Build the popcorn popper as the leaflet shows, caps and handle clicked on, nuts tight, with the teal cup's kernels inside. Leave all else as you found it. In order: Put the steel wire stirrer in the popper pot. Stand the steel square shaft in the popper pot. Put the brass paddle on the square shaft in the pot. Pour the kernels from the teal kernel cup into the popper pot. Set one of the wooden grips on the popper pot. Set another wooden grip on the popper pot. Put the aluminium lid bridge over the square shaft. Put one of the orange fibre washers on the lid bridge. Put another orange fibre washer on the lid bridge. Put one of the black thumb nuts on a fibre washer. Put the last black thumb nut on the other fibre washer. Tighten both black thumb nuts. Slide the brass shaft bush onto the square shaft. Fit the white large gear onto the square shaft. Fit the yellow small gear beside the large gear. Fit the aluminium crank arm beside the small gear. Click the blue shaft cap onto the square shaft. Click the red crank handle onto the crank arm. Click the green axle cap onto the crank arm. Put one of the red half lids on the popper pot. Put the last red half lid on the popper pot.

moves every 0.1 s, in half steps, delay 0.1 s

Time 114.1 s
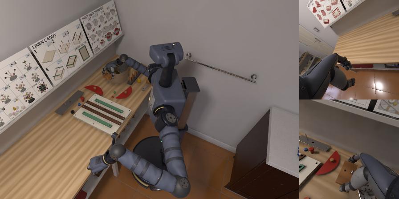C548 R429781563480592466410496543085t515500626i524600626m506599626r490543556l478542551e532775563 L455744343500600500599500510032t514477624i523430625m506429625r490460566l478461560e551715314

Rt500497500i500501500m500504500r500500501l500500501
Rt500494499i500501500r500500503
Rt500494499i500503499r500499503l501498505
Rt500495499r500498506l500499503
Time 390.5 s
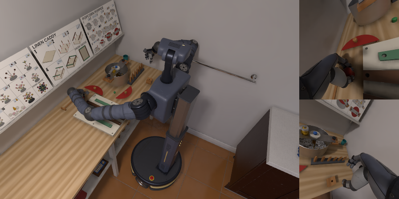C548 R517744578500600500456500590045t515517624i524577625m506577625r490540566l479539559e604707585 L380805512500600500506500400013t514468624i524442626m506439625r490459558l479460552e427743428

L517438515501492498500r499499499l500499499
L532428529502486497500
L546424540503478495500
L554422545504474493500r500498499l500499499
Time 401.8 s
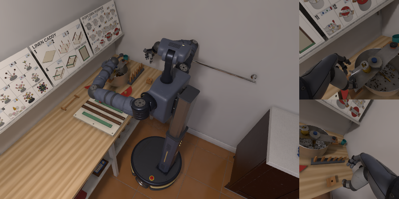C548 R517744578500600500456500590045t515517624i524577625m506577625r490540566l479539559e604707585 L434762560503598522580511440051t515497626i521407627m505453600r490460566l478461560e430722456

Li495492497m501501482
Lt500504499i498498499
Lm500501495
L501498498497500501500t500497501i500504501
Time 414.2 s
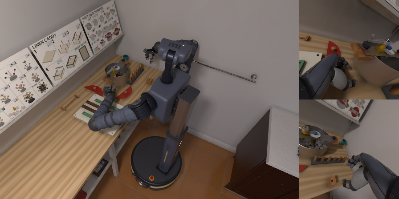C548 R518744578499600500456500590045t515517624i524577625m506577625r490540566l479539559e604707585 L439800541535555576592494462031t515485625i515420627m506458580r490460565l478461559e433757418

Lt500526498i506479499m499451546
Lt500520497i505483497m501440531
Li505490498m501458510
Lm501480500
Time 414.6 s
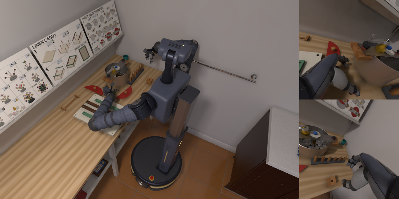C548 R518744578499600500456500590045t515517624i524577625m506577625r490540566l479539559e604707585 L439800541535555576592494462094t515510624i521397625m505405626r490460565l478461559e433757418

Lr501500502
Lt500498501i501503501m500501500
L509514505504500493500t500490501i500511500m500511499r500500501
L510510511509502489500t500489501i500511500
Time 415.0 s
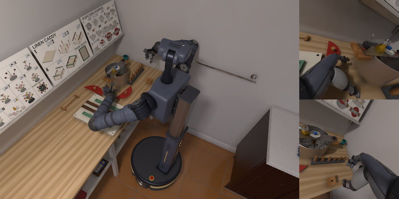C548 R518744578499600500456500590045t515517624i524577625m506577625r490540566l479539559e604707585 L439800541535554576592494462094t515509624i524401626m506399626r490460565l478461559e433757418

L513508517516502486500t500487501i500509499m500511500
L514506523522502483500i500511499m500512500
L519506530524502480500i500512500m500512500l500500501
L519510533528502477500t500497498i500512500m500512500
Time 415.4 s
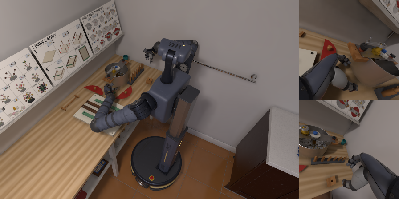C548 R517744578499600500456500590045t515517624i524577625m506577625r490540566l479539559e604707585 L442798546542541581590490459065t515496625i524417625m506415625r490460566l479461559e437763419

L516508531530502478500t500492499i500505500m500505500
L513510525525502482500t500490500i500504500m500505500
L512512522520500487500t501500500i500501500m500501500
L513520517516500486500t500496500i500504500m500505500r500500499l500500499
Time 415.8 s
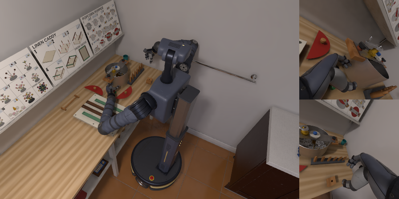C548 R517744578499600500456500590045t515517624i524577625m506577625r490540566l479539559e604707585 L445799552547520586588486455051t515488625i524423625m506422625r490460566l479461559e448775421

L509524512511500490500t501490499i500507499m500508499r500500497l500500498
L508530510506500494500t501483498i499509499m500510498r500500497l500500498
L511532509503500495500t500498500i500497500m500498500r500500502l500500502
Lr500500503l499500504
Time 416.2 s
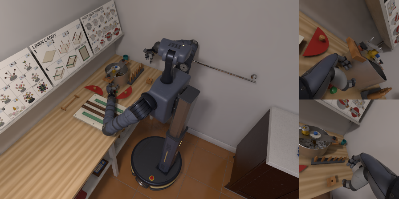C548 R517744577499600500456500590045t515517624i524577625m506577625r490540566l479539559e604707585 L444799553548515587588486454032t516477623i523430625m506430624r491461561l480461555e451778423

Lt499506501r499500504
Lr499500504l499501504
Lr499500505l499500504
L506508509r500499503
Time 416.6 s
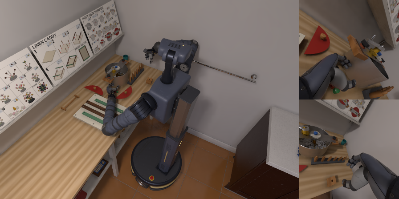C548 R518744577499600500456500590045t515517624i524577625m506577625r490540566l479539559e604707585 L445802553548516586588485454043t515483624i523425625m506424625r490461566l480462559e452779423

L496492500504500498500r500499501
L490478494503500499500i501499501r500499499
L488468488l499500501
L492466479l500500499
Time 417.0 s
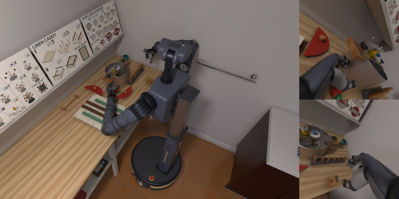C548 R517744578500600499456500590045t515517624i524577625m506577625r490540566l479539559e604707584 L444798552548516587588485454044t515483624i524423626m506424625r490460566l478461561e449777421

L493462465502500501500
L494460456
L494458452
L497464458
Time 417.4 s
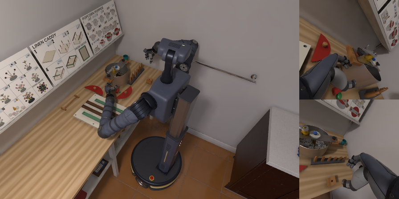C548 R517744578499600500456500590045t515517624i524577625m506577625r490540566l479539559e604707585 L442790544547516587588486455044t515483624i524424626m506424625r490460566l478461560e445772412

L499478478
L501490494
hold
Li501501499
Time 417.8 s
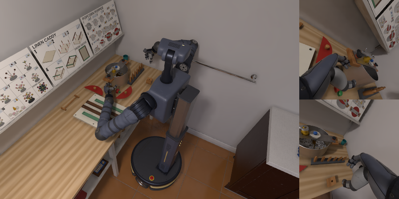C548 R517744578500600500456500590045t515517624i524577625m506577625r490540566l479539559e604707585 L442788541547516587588485455045t515483624i523423626m506424625r490460566l478461560e444770409

L500498500i501502499
L500504500500500500500
L499508494500498500500
L501508479
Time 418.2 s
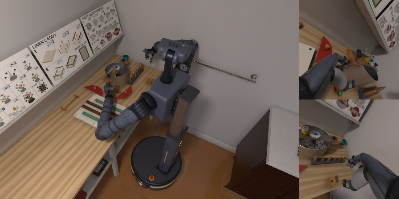C548 R517744578500600500456500590045t515517624i524577625m506577625r490540566l479539559e604707585 L442788540547515587588485455044t515483624i524424625m506424625r490460566l478461560e444771409

L502506466
L500500458i500500501
L499496460i500499501
L500496477
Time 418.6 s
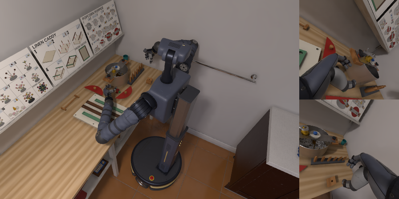C548 R517744578500600500456500590045t515517624i524577625m506577625r490540566l479539559e604707585 L442788533547515587588485455044t515483624i524424626m506424625r490460566l478461560e446770401

hold
hold
hold
hold
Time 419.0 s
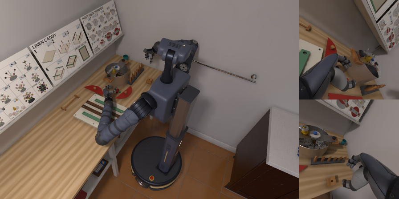C548 R517744578500600500456500590045t515517624i524577625m506577625r490540566l479539559e604707585 L442788532547515587588485455044t515483624i524424626m506424625r490460566l478461560e446770400

Lt500504501i499494501m500506497
Lt500514501i496485501m499521485
Lt500523500i496476499m500530465
Lt500522498i494479497m501523459
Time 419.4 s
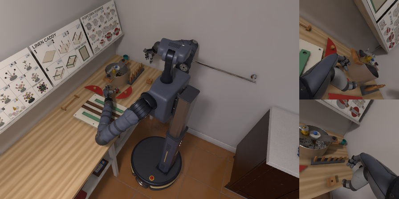C548 R517744578500600500456500590045t515517624i524577625m506577625r490540566l479539559e604707585 L442788532547515587588485455051t515492626i522412627m505440614r490460566l478461560e446770400

Lt500515497i494488497m501509469
Li496495498m501502488
Lm500500494
Lm500500497
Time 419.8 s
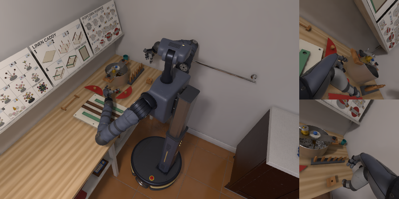C548 R517744578500600500456500590045t515517624i524577625m506577625r490540566l479539559e604707585 L442788532547515587588485455071t515512623i515395624m506456577r490460566l478461560e446770400

hold
hold
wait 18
L500484500497500501500t500492502i500508502
L500468500493500500500t500483502i500518502
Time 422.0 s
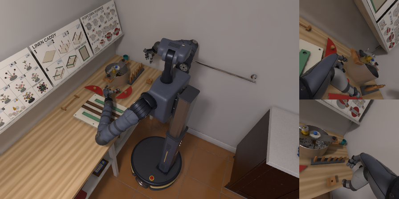C548 R517744578500600500456500590045t515517624i524577625m506577625r490540566l479539559e604707585 L442787532547516587588485455069t515510623i515397624m506456574r490460566l478461560e445769400

L502456501486498503500i500517501e449440506
L505452503480496506500t500489500i500512500
L505446503471496508500t500491499i500512500
L505448503466496510500t500490499i500512500
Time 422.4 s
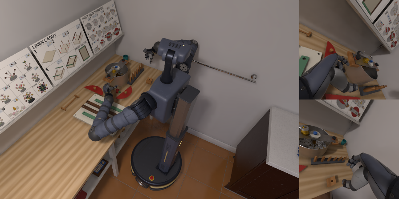C548 R517744578500600500456500590045t515517624i524577625m506577625r490540566l479539559e604707585 L443777532543530585590482460041t515493625i515417625m506456574r490460566l478461560e434755403

L508462502464496513500t500489500i500512500
L510482504464496513500t500489500i500505500e466436545
L509492505464496513500t500491500i500505500e473446551
L507494504464496513500t500499499i500505499
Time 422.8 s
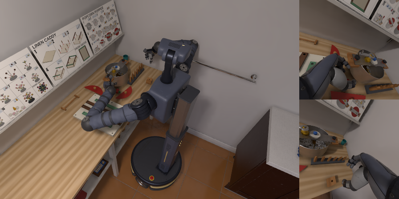C548 R517744578500600500456500590045t515517624i524577625m506577625r490540566l479539559e604707585 L444773532537555575593481468022t515479624i515428625m506456574r490460566l478461560e426741412

L509496505466496514500t501500500i500503500
L507498507464496516500t500499500i500502500
L507500507466496517500t501491499i501508499m500500498r500500498l501500498
L509504508466494517500t500499500i500501500m500500501r500500501l501500500
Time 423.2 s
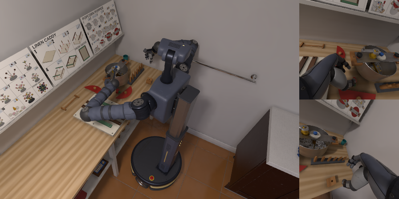C548 R517744578500600500456500590045t515517624i524577625m506577625r490540566l479539559e604707585 L445773533527576559596485476017t515477624i516433625m506456573r490460565l479461559e424734424

L509510508466494517500t500494499i500505499m500500499r500500499l500500499e503472572
L509516508467496519500t499502501i499495501m500500501r500500501l500500501e507474572
L510526506467496519500e513486571
L510538506469494521500e519494575
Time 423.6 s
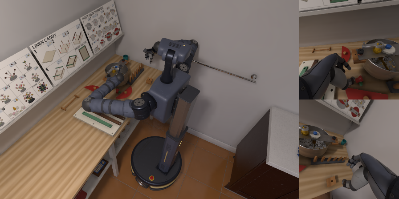C548 R517744578500600500456500590045t515517624i524577625m506577625r490540566l479539559e604707585 L446777534515589542598492481015t515475624i515433625m506457574r490460565l479461559e425730436

L507550507470494522500i500499500e522502570
L507560507471494520500e527514566
L509570505476496516500e527522555
L507572504483498513500e526526542
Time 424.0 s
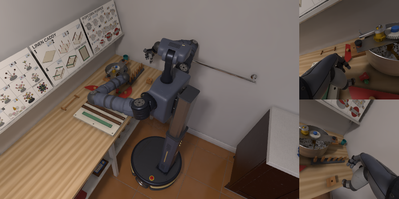C548 R517744578500600500456500590045t515517624i524577625m506577625r490540566l479539559e604707585 L448789534501598522599503486018t515477625i515430626m506456574r490460566l479461560e429731451

L502564501490498508500e521528527
L503552499495498504500
L500536500
L500522500
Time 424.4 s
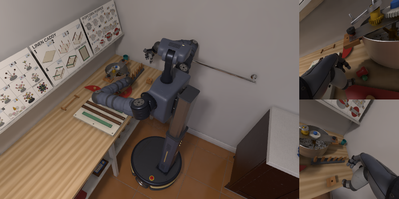C548 R517744578500600500456500590045t515517624i524577625m506577625r490540566l479539559e604707585 L448802534495599515599507487018t515477625i515430626m506456574r490460566l479461560e434737457

L500510500500500500500
hold
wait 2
L502508504497500501500t500499500
L504518512494498501500
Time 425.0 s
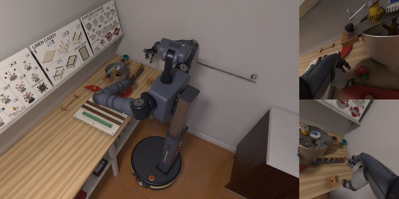C548 R517744578500600500456500590045t515517624i524577625m506577625r490540566l479539559e604707585 L448803535495599515599507487018t515477625i515430626m506456574r490460566l479461560e435738458

L506522518494498501500
L504518517496498500500
L502512515
L502506515
